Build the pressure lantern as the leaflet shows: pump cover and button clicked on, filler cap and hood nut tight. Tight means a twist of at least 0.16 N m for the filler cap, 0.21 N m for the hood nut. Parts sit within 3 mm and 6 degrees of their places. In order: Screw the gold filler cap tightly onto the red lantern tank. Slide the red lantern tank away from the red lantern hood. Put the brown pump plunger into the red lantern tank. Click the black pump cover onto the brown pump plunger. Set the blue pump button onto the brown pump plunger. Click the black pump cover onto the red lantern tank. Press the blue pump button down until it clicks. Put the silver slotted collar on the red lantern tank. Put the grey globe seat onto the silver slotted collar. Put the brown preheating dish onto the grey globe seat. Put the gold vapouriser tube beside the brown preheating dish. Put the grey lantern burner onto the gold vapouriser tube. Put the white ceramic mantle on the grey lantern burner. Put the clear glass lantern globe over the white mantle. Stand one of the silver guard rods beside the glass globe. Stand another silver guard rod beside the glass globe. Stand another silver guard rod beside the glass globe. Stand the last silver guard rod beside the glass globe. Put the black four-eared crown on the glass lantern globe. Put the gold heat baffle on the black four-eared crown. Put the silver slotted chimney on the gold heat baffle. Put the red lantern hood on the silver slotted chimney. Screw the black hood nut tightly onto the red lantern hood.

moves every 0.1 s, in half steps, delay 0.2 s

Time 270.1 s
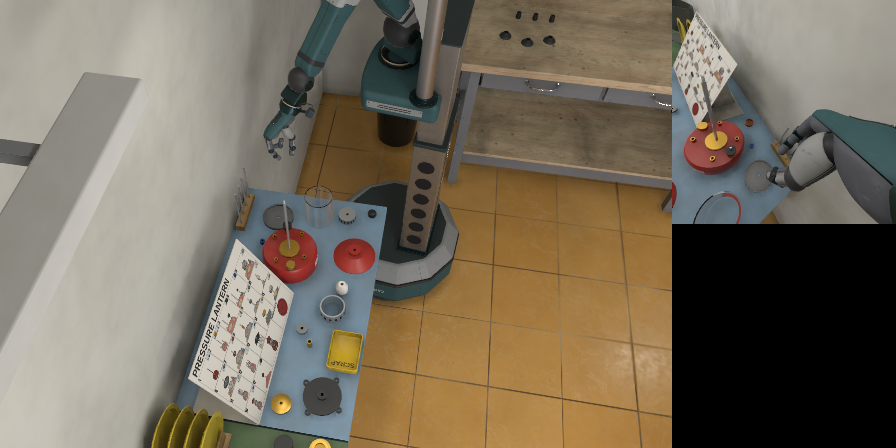C555 R457868570522594475405515473013t515527624i515566625m506543575e518750638

R468606471473522504500
R465606470474518506500
R464606469476516505500
R464604469477514507500
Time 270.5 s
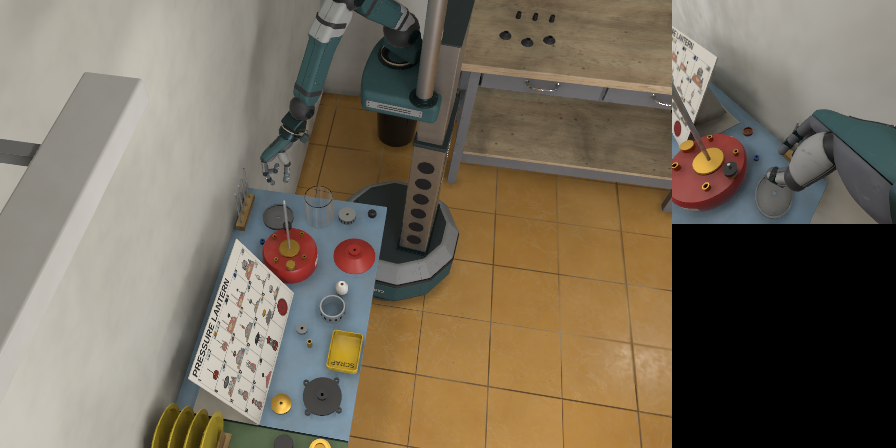C555 R452889563515588455401509485013t515527624i515566625m506543575e505763625

R464604469477512507500
R464604469479512506500
R463602469479510503500
R465596470480510505500
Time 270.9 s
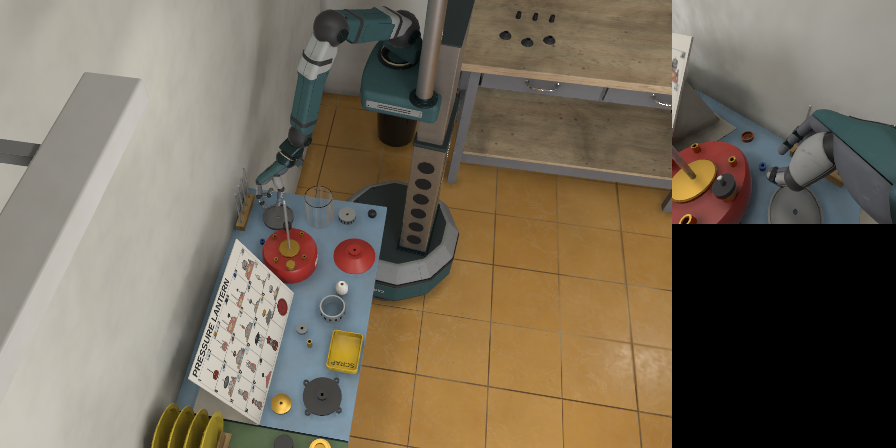C555 R444910555507580441400504493013t515527624i515566625m506543575e494784614

R470582475482508504500
R479560484487506504500
R485538492492504502500
R489516496
